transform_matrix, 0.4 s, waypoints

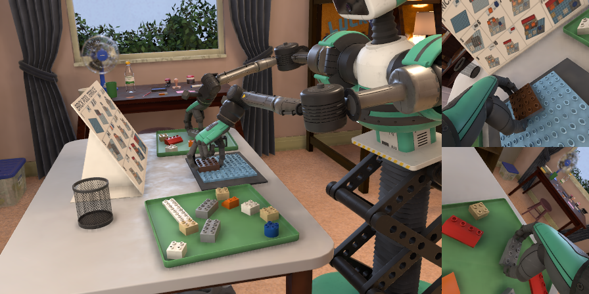R 488 -575 28, -1 0 -100, 36 -93 0, 57, tips 15 12 124, 23 84 125, 7 84 125, -10 42 57, -22 42 51. L 543 -171 35, -1 1 -100, -100 4 1, 61, tips 15 -10 124, 23 -86 125, 6 -86 125, -10 -40 61, -21 -40 55. Base. Camera 830 967 459, -26 -92 -30, -96 29 -4
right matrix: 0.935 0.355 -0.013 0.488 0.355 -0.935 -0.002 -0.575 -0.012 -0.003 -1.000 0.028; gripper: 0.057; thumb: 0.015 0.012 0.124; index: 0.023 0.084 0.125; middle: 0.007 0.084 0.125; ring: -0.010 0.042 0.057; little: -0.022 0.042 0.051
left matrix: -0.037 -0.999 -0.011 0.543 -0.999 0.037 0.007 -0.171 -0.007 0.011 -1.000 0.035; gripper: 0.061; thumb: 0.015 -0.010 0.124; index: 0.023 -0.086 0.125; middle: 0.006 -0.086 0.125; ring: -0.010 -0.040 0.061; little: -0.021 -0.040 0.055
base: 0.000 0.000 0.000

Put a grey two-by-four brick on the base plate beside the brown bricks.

right matrix: 0.930 0.367 -0.013 0.489 0.367 -0.930 -0.003 -0.570 -0.013 -0.002 -1.000 0.048; gripper: 0.043; thumb: 0.019 0.054 0.112; index: 0.022 0.061 0.121; middle: 0.006 0.063 0.119; ring: -0.011 0.043 0.056
left matrix: -0.038 -0.999 -0.012 0.543 -0.999 0.038 0.008 -0.171 -0.007 0.013 -1.000 0.034; gripper: 0.060; thumb: 0.015 -0.009 0.124; index: 0.024 -0.087 0.125; middle: 0.006 -0.087 0.125; ring: -0.010 -0.041 0.061; little: -0.021 -0.040 0.054
